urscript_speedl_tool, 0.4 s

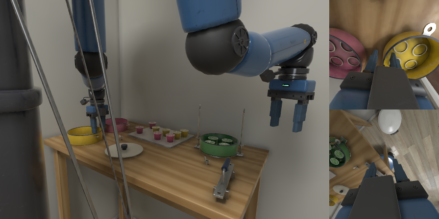R 335 135 524, 0 100 0, 51 0 -86, 50. L -322 285 936, 0 100 0, -57 0 -82, 37. Base. Camera 317, 0 19 98, 100 -2 0

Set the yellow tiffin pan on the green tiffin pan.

speedl(in_tool([0.000, 0.000, 0.000, 0.00, 0.00, 0.00]), a=5) # right
rq_move(120) # right
speedl(in_tool([0.000, -0.001, -0.002, 0.00, 0.00, 0.00]), a=5) # left
rq_move(170) # left
set_base([0.000, 0.000, 0.000])
